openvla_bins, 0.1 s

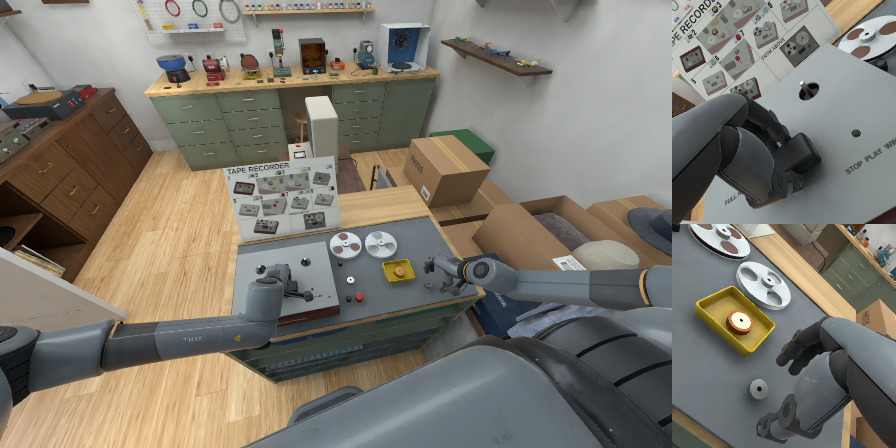R 335 181 755, 0 66 75, -29 -72 63, 59, tips 17 4 124, 26 79 125, 6 79 125, -13 40 67. L -153 195 685, -1 63 77, 17 76 -62, 29, tips 17 -24 123, 26 -69 125, 6 -69 124, -15 -69 121. Base. Head -19 49. Camera 753, 0 -66 -75

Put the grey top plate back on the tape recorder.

128 128 128 128 128 128 115 128 131 128 129 130 128 128 129 128 128 128 128 128 128 128 128 128 128 37 128 128 128 128 128 128 128 128 128 128 128 128 128 128 128 128 128
